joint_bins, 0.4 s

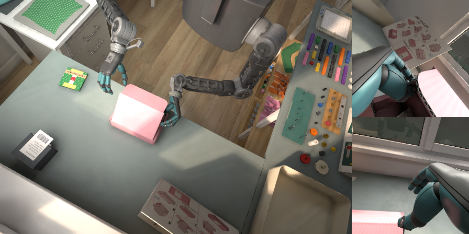R joints 46 55 -49 131 34 -66 77, 528 -124 1024, 26 41 -87, 96 -8 25, 62, tips 15 8 124, 21 85 125, 4 85 126, -13 86 121. L joints -1 11 -49 111 -74 -80 161, 490 91 895, 97 -17 -16, -17 -99 -1, 0, tips 16 -38 123, 21 -53 125, 3 -53 125, -12 -59 120. Torso joints 399. Base. Camera 768 240 1814, -35 -12 -93, -61 78 13

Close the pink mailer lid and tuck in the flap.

160 90 106 111 149 89 83 164 128 128 128 128 128 128 128 128 128 128 128 128 128 128 128 128 128 128 128 0 128 128 128 128 128 128 128 128 128 128 128 128 128 128 128 128
